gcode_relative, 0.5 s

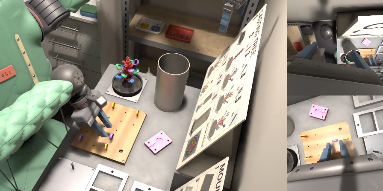R 555 4 68, 48 14 -86, 28 -96 0, 28. L 721 415 322, 0 0 -100, 0 -100 0, 110. Camera 951 -413 899, -35 55 -76, 81 58 5

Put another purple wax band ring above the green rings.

T1 G91 G1 X13.7 Y4.7 Z-23.7
T2 G91 G1 X0.1 Y0.7 Z-0.3
